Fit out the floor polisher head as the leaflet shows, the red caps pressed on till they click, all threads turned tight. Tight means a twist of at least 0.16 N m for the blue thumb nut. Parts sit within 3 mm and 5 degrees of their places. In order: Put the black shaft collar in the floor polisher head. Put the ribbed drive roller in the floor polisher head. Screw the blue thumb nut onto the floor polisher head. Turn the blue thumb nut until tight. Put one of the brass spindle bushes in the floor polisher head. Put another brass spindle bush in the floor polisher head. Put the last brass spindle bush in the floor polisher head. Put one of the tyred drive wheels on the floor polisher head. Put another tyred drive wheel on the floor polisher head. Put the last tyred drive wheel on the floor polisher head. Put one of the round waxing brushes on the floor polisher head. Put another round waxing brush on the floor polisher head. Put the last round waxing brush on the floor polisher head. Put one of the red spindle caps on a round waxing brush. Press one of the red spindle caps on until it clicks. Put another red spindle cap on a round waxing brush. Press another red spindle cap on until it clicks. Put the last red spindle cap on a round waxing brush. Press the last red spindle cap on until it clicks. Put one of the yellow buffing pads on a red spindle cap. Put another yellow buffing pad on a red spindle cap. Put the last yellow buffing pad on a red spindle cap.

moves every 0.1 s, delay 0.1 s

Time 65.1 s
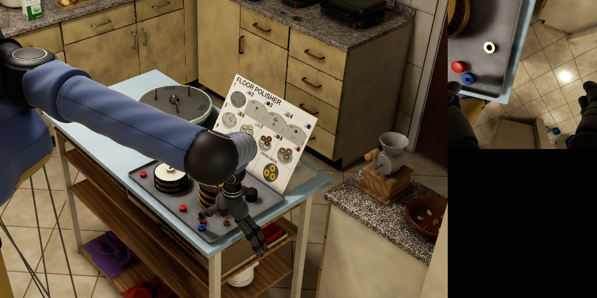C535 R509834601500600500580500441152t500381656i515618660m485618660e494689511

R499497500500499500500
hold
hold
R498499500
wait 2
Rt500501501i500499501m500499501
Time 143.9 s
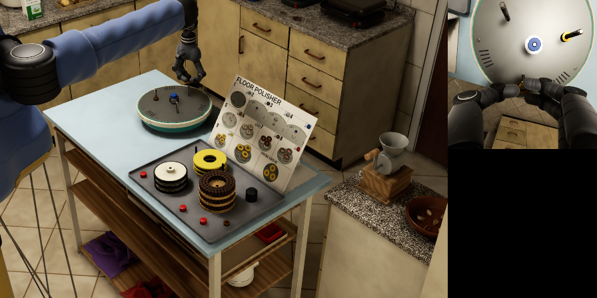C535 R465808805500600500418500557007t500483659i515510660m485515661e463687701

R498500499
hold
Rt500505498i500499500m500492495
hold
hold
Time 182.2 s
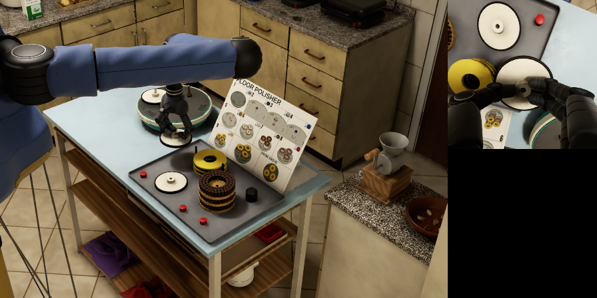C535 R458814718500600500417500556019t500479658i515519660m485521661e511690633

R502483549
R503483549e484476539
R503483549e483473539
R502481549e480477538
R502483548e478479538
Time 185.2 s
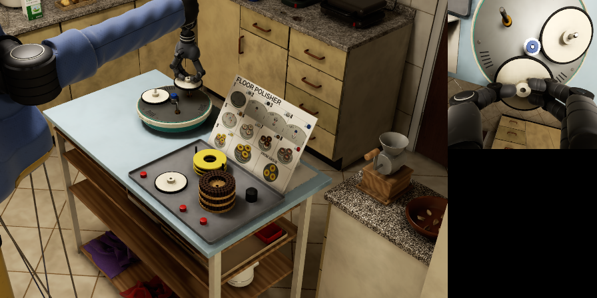C535 R464806805500600500417500556019t500478659i515519660m485521660e464684700

hold
R499500499499500496500
R499502499498500493500
R497502500499500494500
R498502500
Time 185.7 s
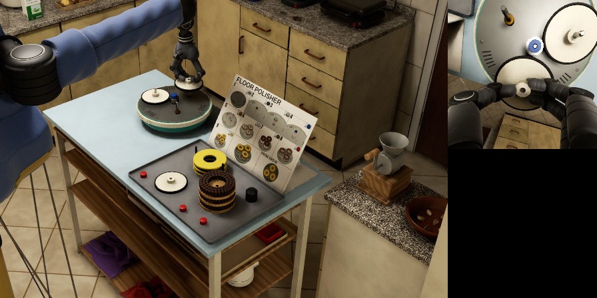C535 R464807804506600499417505556019t500478659i515518660m485520660e462684702

R499503499
R500503498
R499505499
R498508499
R498509499
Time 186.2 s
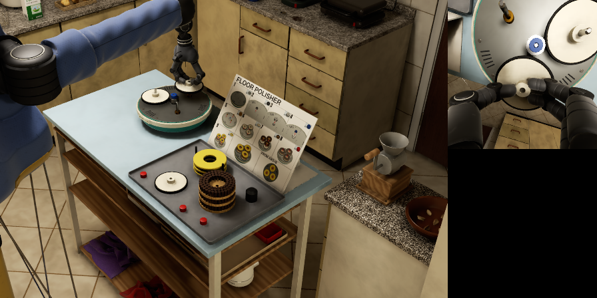C535 R464810804507600499418506556019t500478659i515518660m485520660e461685703

R498508499
R498508499
R498508499
R499509499
R499509499
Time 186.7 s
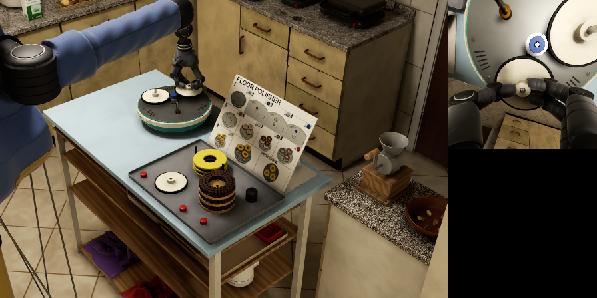C535 R464815804507600499418507556019t500478659i515518660m485520660e460689703

R499506499
R499503499500500500500
R499501499
hold
R499500499
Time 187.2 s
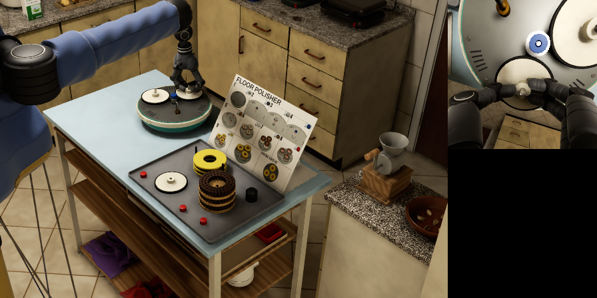C535 R464818804507600498418507556019t500478659i515518660m485520660e459691704

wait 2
Rt500504498i500497498m500496498
Rt500500501i500499500m500499500
R499499499t500498500i500502500m500502500
R499498499t500497500i500503500m500503500
R499497499t500495500i500504500m500504500e494500504
R498495499t500496500i500506500m500505500
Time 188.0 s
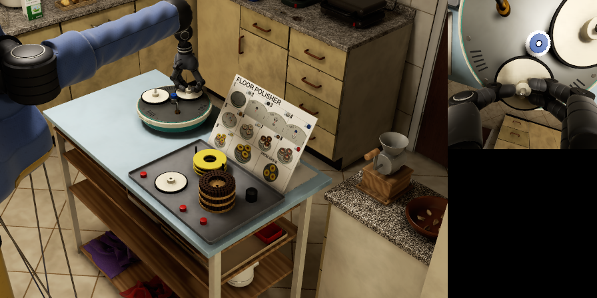C535 R464818804507600498418507556022t500477659i515520660m485522660e459691704

R498490500t500497500m500503500
R498487498
R498479496
R498473491
R498470480
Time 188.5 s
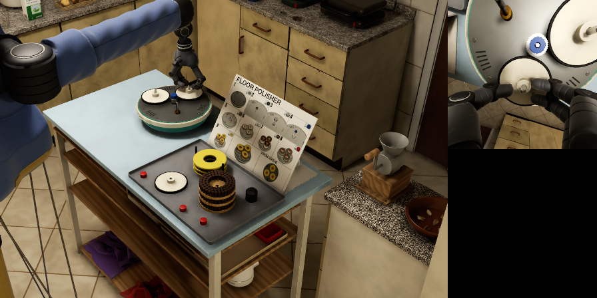C535 R464813804507600499418507556031t500472659i515526660m485526660e460687703

R497473468
R495481456500500501500
R495490449499500502500e535488465
R495498446499499502500
R494503447
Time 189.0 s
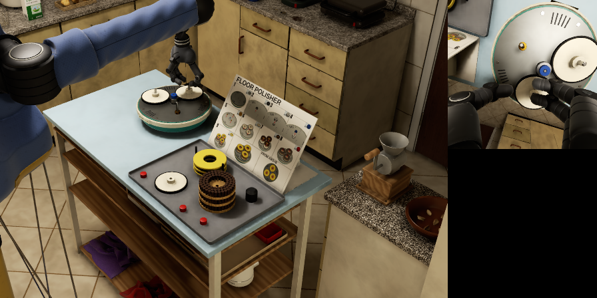C535 R463802786507600499417506556031t500472659i515526660m485526660e478676687

R494508447499500502500
R494510447
R494510447499500502500e525505464
R494511447e522504466
R494511447
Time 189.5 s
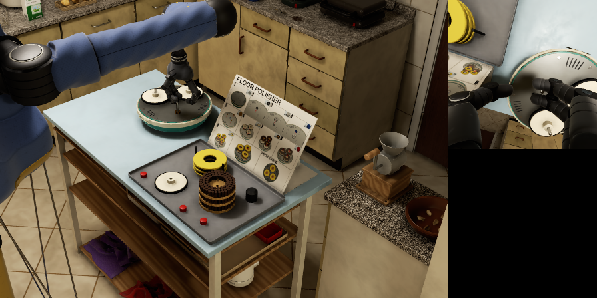C535 R461806757505600500417504556031t500472659i515526660m485526660e495676666

R495511447499499501500
R495511447499499502500
R495510448e518508462
R494510448500500501500e515506464
R494510448500500501500e514507463
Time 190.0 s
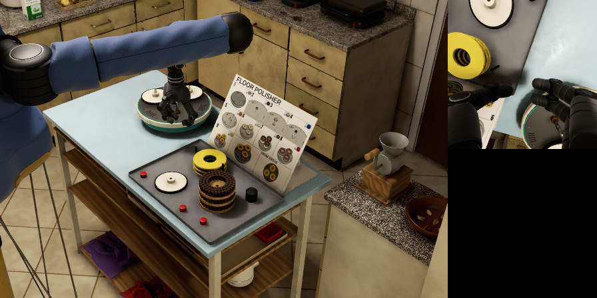C535 R459812728503600500416503555031t500472659i515526660m485526660e506680646

R495510448e514507461
R495512448499500502500
R494513449
R494515450500499501500
R495516454e508511463
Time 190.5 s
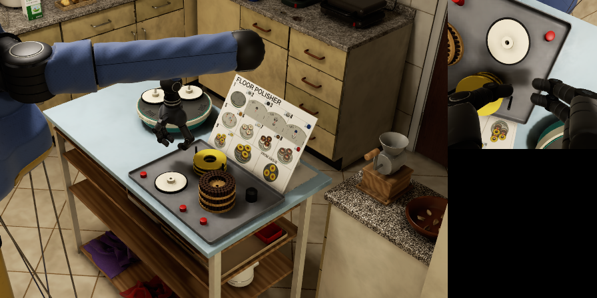C535 R457819700501600500416501555031t500472659i515526660m485526660e513684625

R495517458500500501500e506511466
R496517467e504511473
R497517475
R497516485
R498513492
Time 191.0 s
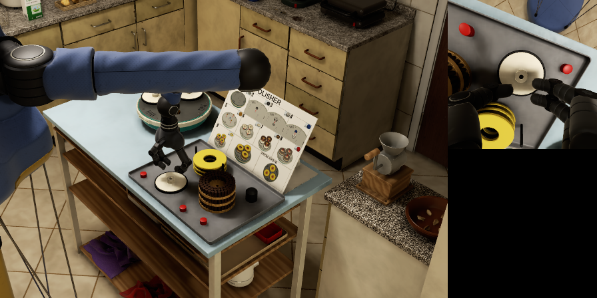C535 R455829680500600500416500554031t500472659i515526660m485526660e516690610

R499509497
R499505498
R498502499
R498500499
hold
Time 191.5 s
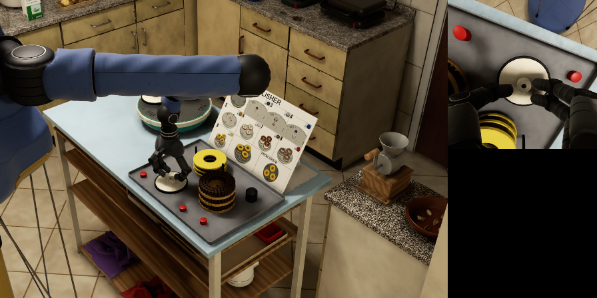C535 R455834678500600500416500554031t500472659i515526660m485526660e516693609

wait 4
R499499501
hold
hold
hold
R498501500
R498505500
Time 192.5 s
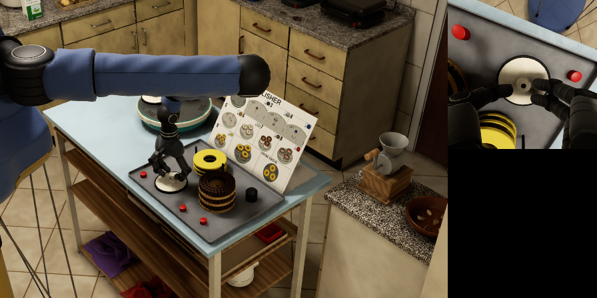C535 R455835678500600500416500554031t500472659i515526660m485526660e516693609

R498507500
R498507500
R498505501
R498503500
hold
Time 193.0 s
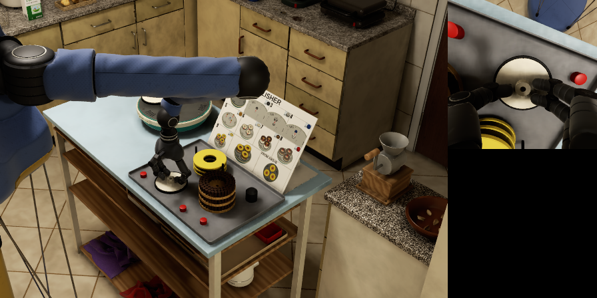C535 R455838678500600500416500554031t500472659i515526660m485526660e516695611

hold
R499499500
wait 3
Rt500507500i500495500m500495500
R498499499
R499499499501499501500i500495500m500495500
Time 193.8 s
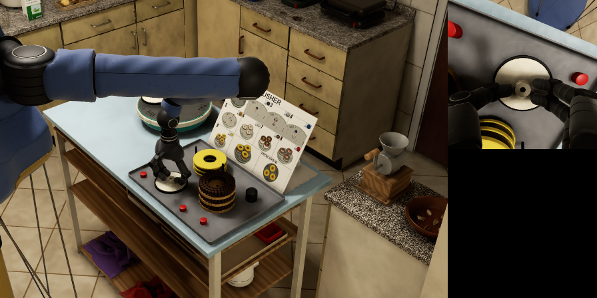C535 R455839679500600500416500554029t500474659i515525660m485525660e516696611

Rt500498500i500495500m500495500
R499498499500500500500t500498500i500499500m500499500
Rt500502498i500498499m500498498
Rt500506496i500497498m500497497
Rt500508496i500495497m500495497
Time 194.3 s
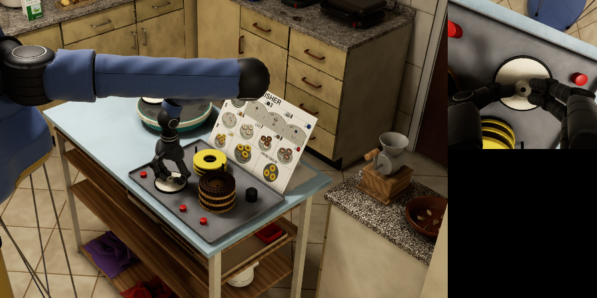C535 R455839678499600500416499554020t500477658i515520660m485520660e516696610

hold
Rt500507498i500493497m500493498
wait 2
R499494500
R499488501e501491498
R498480507
R498474513500499500500
